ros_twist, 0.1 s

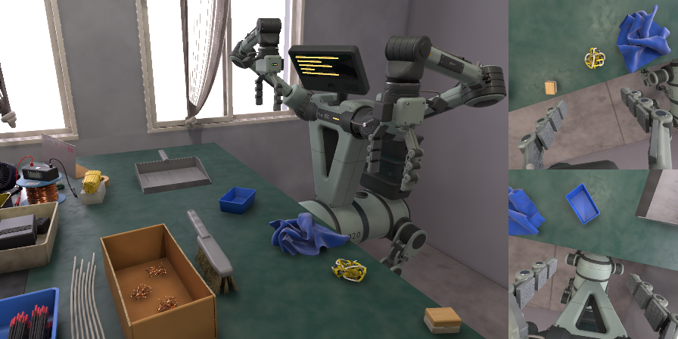R 403 57 1053, 0 0 -100, 0 -100 0, 116. L 391 590 993, 0 -1 -100, -10 -99 1, 94. Camera 928 1109 1244, -39 -86 -32, -91 41 0

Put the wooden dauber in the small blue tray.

right_twist: {linear: {x: 0.000, y: 0.000, z: 0.000}, angular: {x: 0.00, y: 0.00, z: 0.00}}
right_gripper: {position: 0.116}
left_twist: {linear: {x: 0.023, y: 0.175, z: -0.105}, angular: {x: 0.03, y: -0.05, z: -0.29}}
left_gripper: {position: 0.085}
